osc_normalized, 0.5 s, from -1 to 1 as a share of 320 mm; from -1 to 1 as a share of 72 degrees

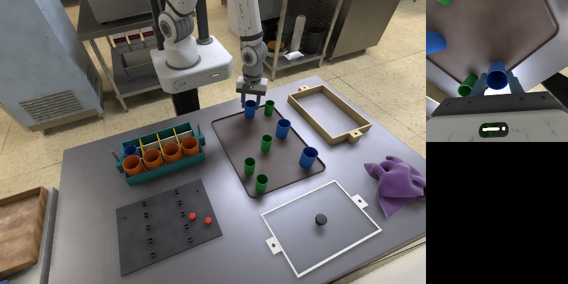R 386 183 60, 0 0 -100, -61 -80 0, 46. Base. Camera 990 -162 649, -62 17 -76, 35 93 -7

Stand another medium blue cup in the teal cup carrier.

[0.002, -0.018, 0.127, 0.000, 0.000, 0.000, 0.40, 0.000, 0.000, 0.000]
